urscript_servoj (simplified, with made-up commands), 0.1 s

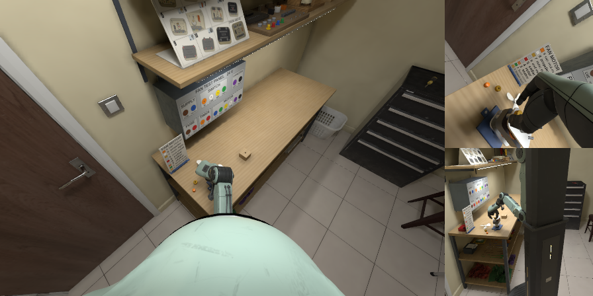R joints -6 -3 112 21 -73 -63, 541 115 140, 30 -16 -94, 47 88 0, 15, tips 22 33 149, 20 80 150, 8 52 90, -13 48 79. Torso joints 783. Base. Head 5 52. Camera 105 7 956, 61 5 -79, 9 -100 0
servoj([-0.0981, -0.0530, 1.9496, 0.3751, -1.2747, -1.0974])
rq_move(223)
set_thumb([0.022, 0.033, 0.149])
set_index([0.020, 0.080, 0.150])
set_middle([0.008, 0.052, 0.090])
set_ring([-0.013, 0.048, 0.079])
set_torso([0.783])
set_base([0.000, 0.000, 0.0000])
set_head([0.0866, 0.9084])

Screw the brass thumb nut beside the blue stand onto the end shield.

servoj([-0.0332, -0.0767, 1.9722, 0.4150, -1.2979, -1.1566])
rq_move(229)
set_thumb([0.021, 0.035, 0.149])
set_index([0.020, 0.081, 0.150])
set_base([0.000, 0.000, 0.0001])
set_head([0.0888, 0.9084])
